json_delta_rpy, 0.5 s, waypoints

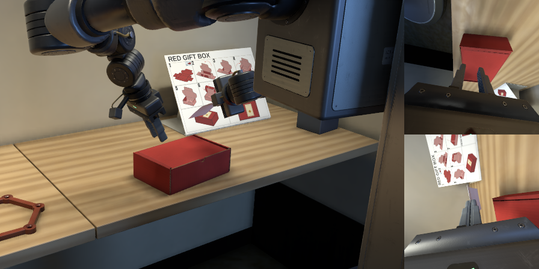R 679 -71 202, 90 -12 -43, -44 -14 -89, 0. L 580 155 164, 8 -44 -89, 99 15 1, 28. Base. Camera -523 616 590, 83 -44 -33, -46 -89 4

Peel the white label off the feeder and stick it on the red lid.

{"right": {"position": {"x": -0.4, "y": 1.2, "z": 0.4}, "rotation": {"roll": 0.0, "pitch": 0.0, "yaw": 0.1}}, "left": {"position": {"x": -0.7, "y": 0.7, "z": -0.1}}}
